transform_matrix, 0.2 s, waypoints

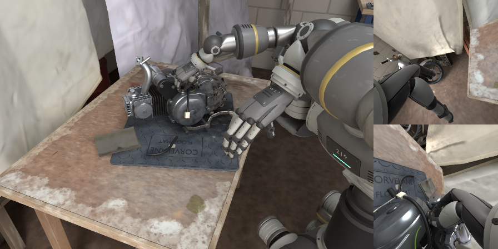R 370 -610 192, 2 -36 -93, 100 8 -1, 2, tips 12 28 104, 13 48 105, 5 36 58, -9 34 51, -17 33 46. L 470 -50 392, 0 0 -100, -100 0 0, 81, tips 13 10 103, 18 -89 104, 3 -90 105, -11 -90 102, -24 -88 86. Camera 749 296 739, -32 -74 -59, -92 40 0
right matrix: -0.072 0.997 0.021 0.370 0.932 0.075 -0.355 -0.610 -0.356 -0.006 -0.935 0.192; gripper: 0.002; thumb: 0.012 0.028 0.104; index: 0.013 0.048 0.105; middle: 0.005 0.036 0.058; ring: -0.009 0.034 0.051; little: -0.017 0.033 0.046
left matrix: 0.002 -1.000 0.000 0.470 -1.000 -0.002 0.000 -0.050 0.000 0.000 -1.000 0.392; gripper: 0.081; thumb: 0.013 0.010 0.103; index: 0.018 -0.089 0.104; middle: 0.003 -0.090 0.105; ring: -0.011 -0.090 0.102; little: -0.024 -0.088 0.086

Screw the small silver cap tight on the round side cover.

right matrix: 0.210 0.974 -0.087 0.371 0.910 -0.228 -0.346 -0.609 -0.357 -0.007 -0.934 0.191; gripper: 0.000; thumb: 0.014 0.040 0.100; index: 0.015 0.036 0.100; middle: 0.005 0.036 0.056; ring: -0.009 0.034 0.050; little: -0.018 0.033 0.045
left matrix: 0.001 -1.000 0.000 0.470 -1.000 -0.001 0.000 -0.051 0.000 0.000 -1.000 0.392
